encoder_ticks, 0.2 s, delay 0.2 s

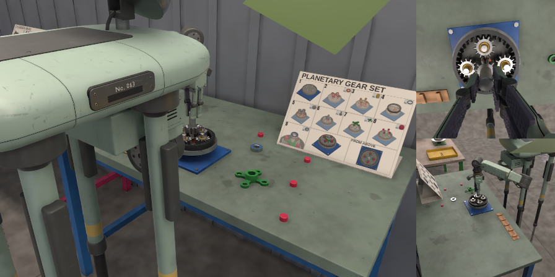R joints -91 107 60 126 58 103 -37, 525 125 163, 0 0 -100, -11 -99 0, 22. Torso joints 621. Base. Camera -328 -575 600, 72 54 -44, 60 -80 1
1013,3268,2730,3479,2707,3217,1628,22,621,0,0,2048

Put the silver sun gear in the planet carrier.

1011,3266,2734,3485,2711,3211,1621,9,621,0,0,2048
